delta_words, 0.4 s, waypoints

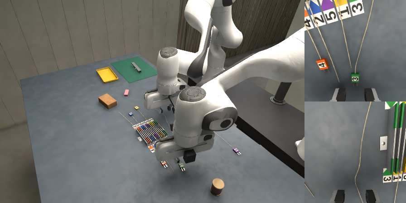R 62 595 727, 0 100 0, -91 -1 -42, 32. L 110 596 453, 0 100 0, 96 0 28, 28. Camera 642, 0 60 80, 100 0 0

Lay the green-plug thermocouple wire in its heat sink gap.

R down 29 cw 1 close 9 L down 29 tipaway 0
